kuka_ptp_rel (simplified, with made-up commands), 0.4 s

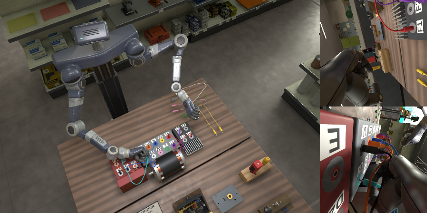R joints 33 43 -72 63 110 -41 -146, 609 -12 83, 77 39 -50, -41 91 9, 1, tips 17 34 106, 19 57 108, 6 45 63, -10 43 56, -22 42 51. L joints 74 94 -120 106 0 -41 38, 547 417 202, 49 69 -53, -82 57 0, 14, tips 17 -26 106, 17 -68 107, 7 -43 74, -10 -40 66, -22 -39 60. Torso joints 671. Base. Camera 1181 -140 1587, -50 22 -84, 48 88 -5

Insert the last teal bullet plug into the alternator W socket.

R: PTP_REL {A1 0.95, A2 -0.18, A3 -0.82, A4 1.26, A5 -0.95, A6 0.34, A7 0.85}
R: GRIP(0.2)
R: SET_thumb({thumb_x 0.8, thumb_y 11.0, thumb_z -8.4})
R: SET_index({index_x 2.0, index_y -9.8, index_z -8.0})
L: PTP_REL {A1 0.03, A2 0.03, A3 0.01, A4 0.05, A5 0.01, A6 -0.01, A7 0.00}
L: GRIP(14.8)
